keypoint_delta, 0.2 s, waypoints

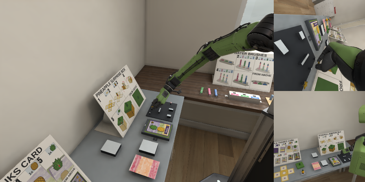R 101 676 877, -62 77 15, -28 -4 -96, 2, tips 15 34 124, 16 58 126, 6 44 68, -10 41 61. Camera 728, -1 53 85, 100 2 0

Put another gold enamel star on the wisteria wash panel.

R498484459510512484514512493t500506499i501495498m500500499r500501499
